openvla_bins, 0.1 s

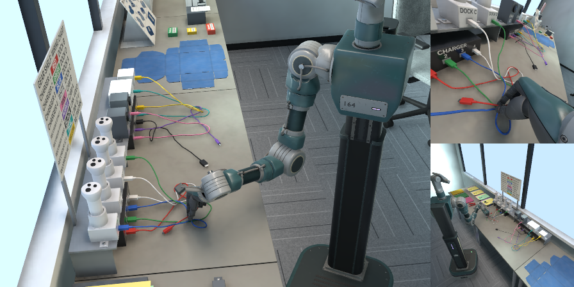R -82 231 1667, -21 85 49, -28 -53 80, 0, tips 15 39 126, 17 52 126, 6 44 67, -10 42 60, -22 41 54. Base. Camera 1168, -5 -82 -57

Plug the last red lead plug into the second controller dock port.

128 128 128 128 128 128 0 128 128 128 128 128 128 128 128 128 128 128 128 128 128 128 128 128 128
